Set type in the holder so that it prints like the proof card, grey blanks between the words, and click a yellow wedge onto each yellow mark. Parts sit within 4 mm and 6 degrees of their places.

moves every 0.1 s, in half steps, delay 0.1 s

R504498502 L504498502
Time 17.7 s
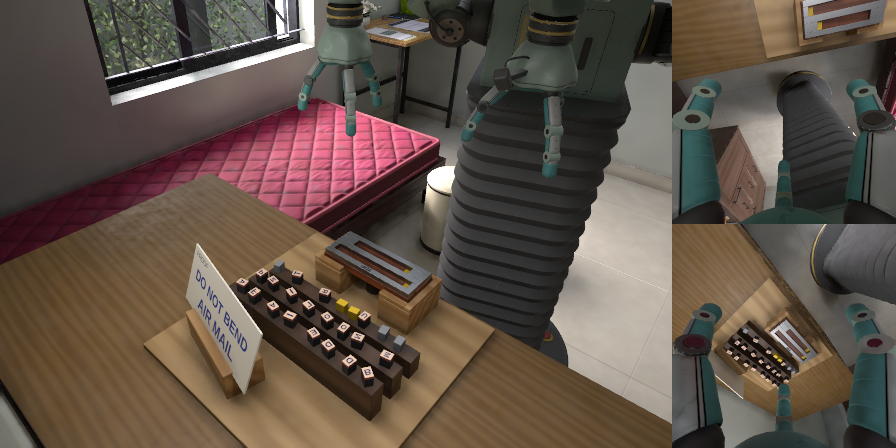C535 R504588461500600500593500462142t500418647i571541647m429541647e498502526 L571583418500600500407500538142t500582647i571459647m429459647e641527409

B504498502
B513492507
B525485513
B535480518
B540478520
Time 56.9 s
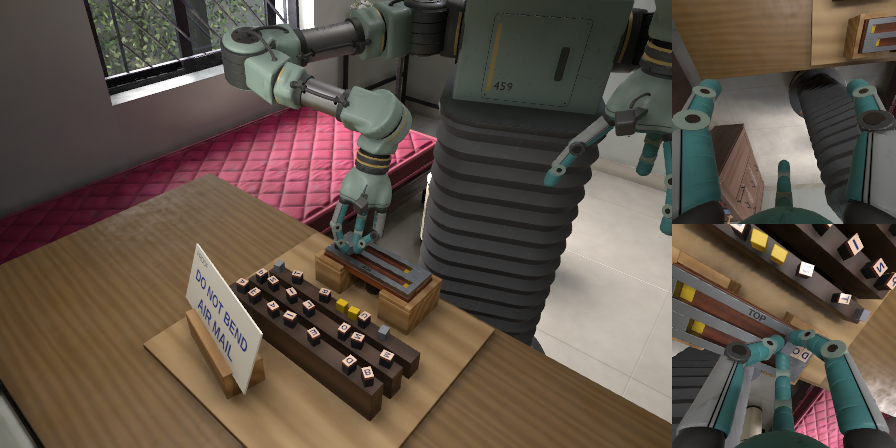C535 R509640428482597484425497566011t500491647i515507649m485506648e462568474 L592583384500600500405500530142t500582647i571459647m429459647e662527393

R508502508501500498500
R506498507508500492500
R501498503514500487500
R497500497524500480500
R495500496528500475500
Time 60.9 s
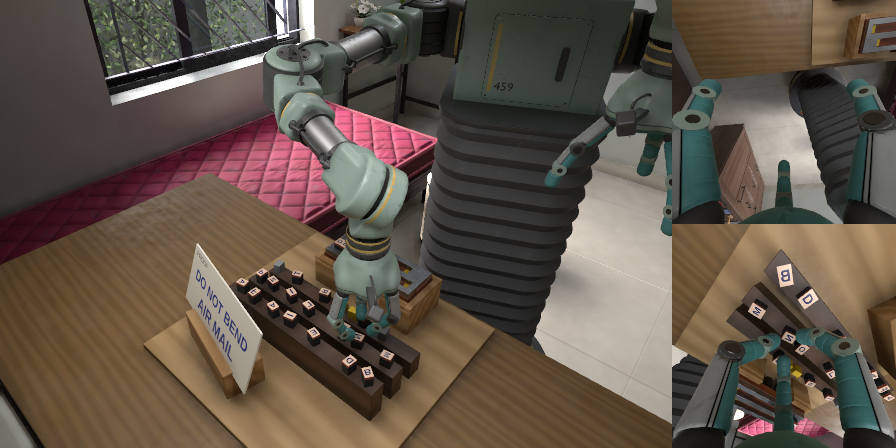C535 R511641378500600500410500544025t500487647i521512647m479512647e484567442 L592583384500600500405500530142t500582647i571459647m429459647e662527393

hold
R501498503
hold
R501498503t500494500i496498500m504498500
R501506503
R501516503500498500500
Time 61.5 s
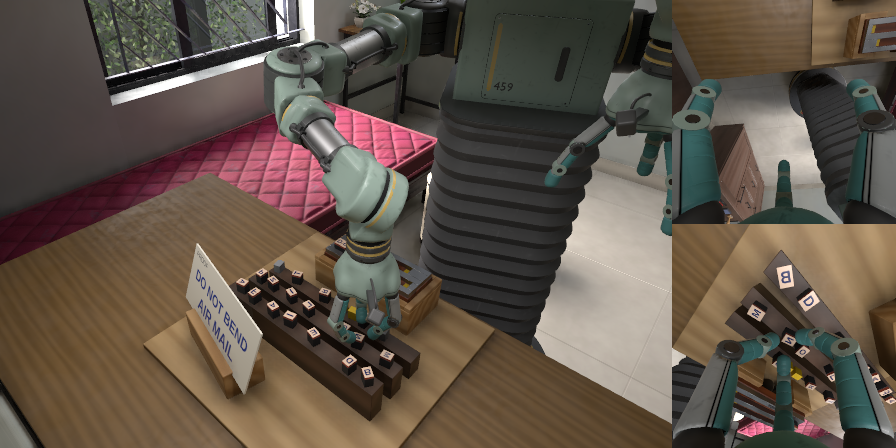C535 R511641378500600500410500545025t500484647i520511647m480511647e484568442 L592583384500600500405500530142t500582647i571459647m429459647e662527393

R501522503
R501522503
R501516503
R501510503
R501504503
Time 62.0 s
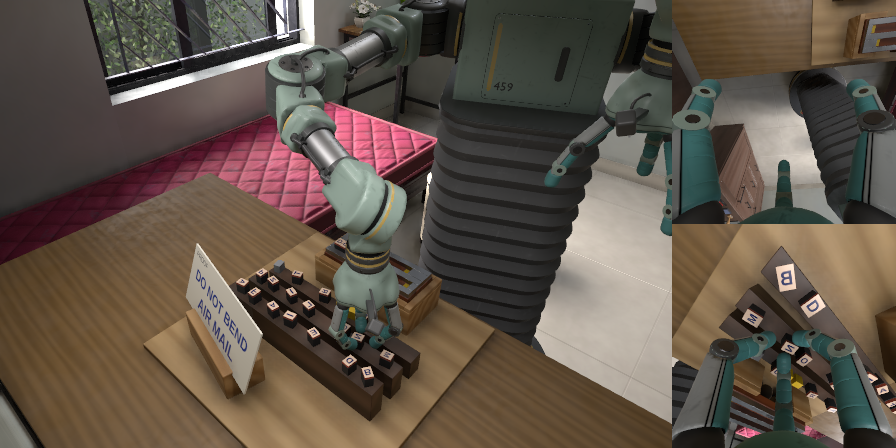C535 R511646378500600500410500544023t500481647i517510647m483510647e485571442 L592583384500600500405500530142t500582647i571459647m429459647e662527393

hold
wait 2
Rt500507500i495497500m505497500
hold
Rt500506500i495497500m505497500
Ri494497499m506497499
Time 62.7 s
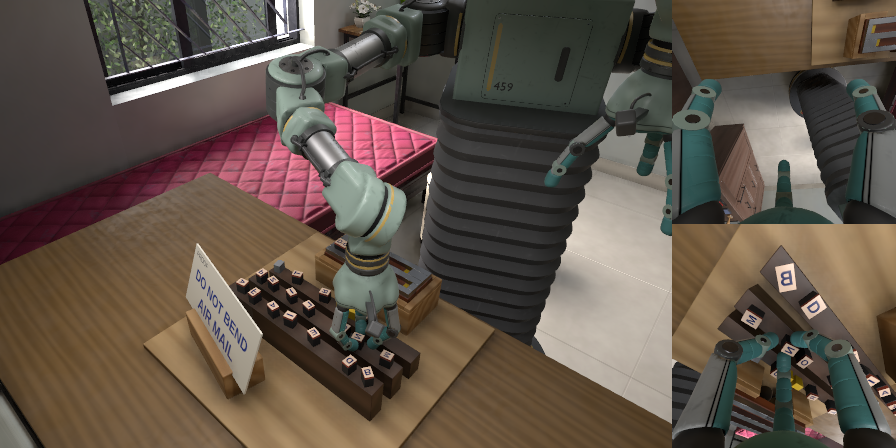C535 R511647378500600500410500544016t500486647i514508647m486508647e485571442 L592583384500600500405500530142t500582647i571459647m429459647e662527393

Ri493497498m507497498
Ri492497498m508497498
R501498503i492498498m508498498
hold
Ri493500497m508500497
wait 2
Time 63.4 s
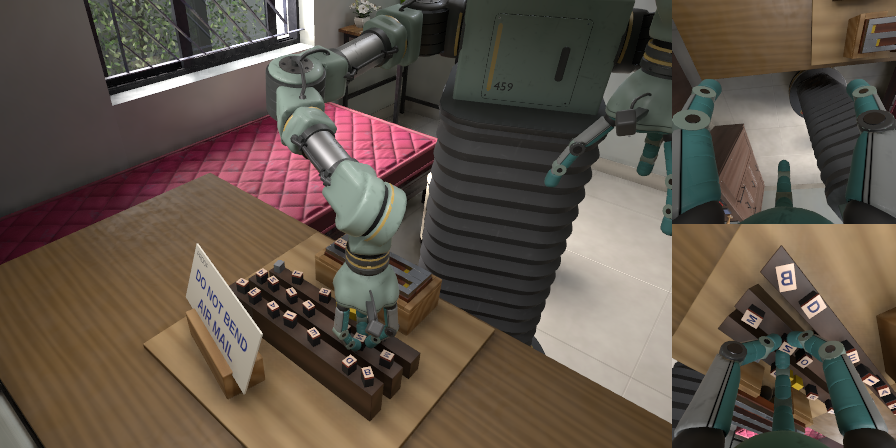C535 R511647378500600500410500544010t500488647i513505648m487505648e485571442 L592583384500600500405500530142t500582647i571459647m429459647e662527393

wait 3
R501500503
hold
hold
R500484504
R501470509499496497500
R503452534499470493500
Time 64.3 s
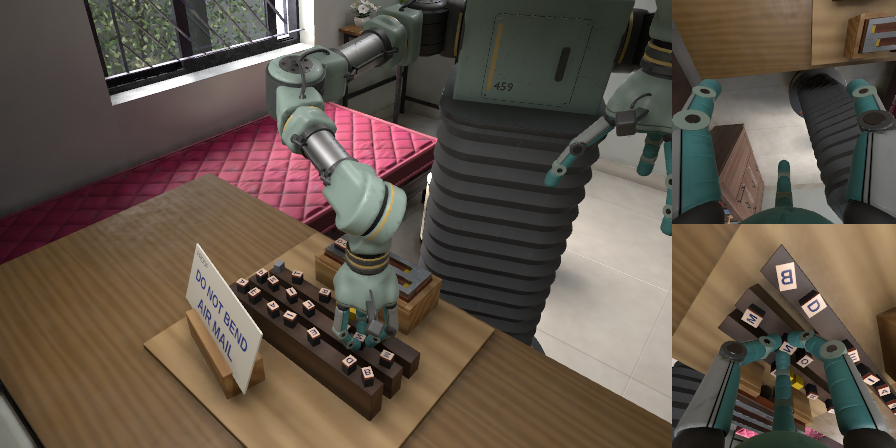C535 R511646378500600500410500544011t500488647i513506648m488506648e485571442 L592583384500600500405500530142t500582647i571459647m429459647e662527393

R505444565497442488500
R505448600497416486500
R506460622499404482500
R509472632502398481500
R511482633506398481500
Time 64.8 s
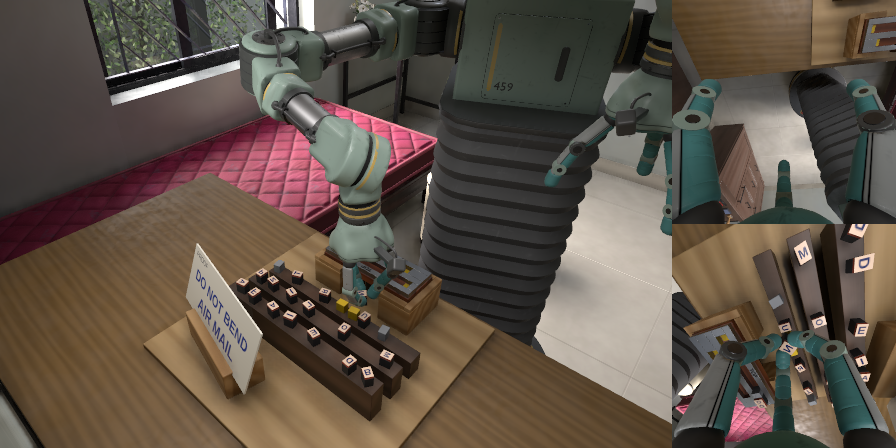C535 R512636396509600501401509493011t500488647i513506648m488506648e473564454 L592583384500600500405500530142t500582647i571459647m429459647e662527393

R509490626508402482500
R510496613511410485500
R509500591509426489500
R508506567508444492500
R505512539506466496500
